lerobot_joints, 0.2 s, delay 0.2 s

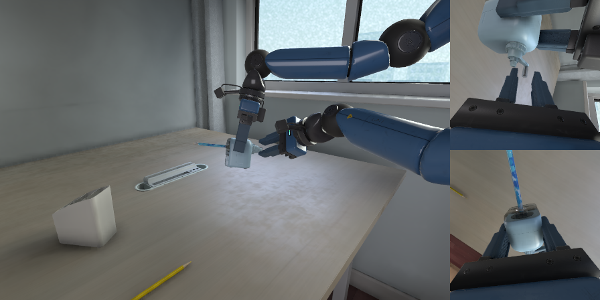R joints -25 48 43 15 -81 163, 641 113 161, 4 30 -95, 67 -72 -20, 56. L joints -29 4 90 -41 -42 -75, 612 37 147, 89 2 -46, 40 -53 75, 28. Torso joints 712. Camera 195 600 355, 69 -66 -29, -70 -72 -1
{"right_j1.pos": -25.4, "right_j2.pos": 47.8, "right_j3.pos": 42.7, "right_j4.pos": 14.8, "right_j5.pos": -81.1, "right_j6.pos": 162.6, "right_grip.pos": 60, "left_j1.pos": -28.7, "left_j2.pos": 3.7, "left_j3.pos": 90.1, "left_j4.pos": -40.9, "left_j5.pos": -42.4, "left_j6.pos": -75.1, "left_grip.pos": 29, "t1.pos": 712.1}

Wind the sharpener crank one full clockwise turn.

{"right_j1.pos": -24.2, "right_j2.pos": 47.9, "right_j3.pos": 40.8, "right_j4.pos": 16.7, "right_j5.pos": -76.5, "right_j6.pos": 152.1, "right_grip.pos": 50, "left_j1.pos": -22.1, "left_j2.pos": -5.0, "left_j3.pos": 108.1, "left_j4.pos": -19.2, "left_j5.pos": -50.3, "left_j6.pos": -92.0, "left_grip.pos": 29, "t1.pos": 712.1}
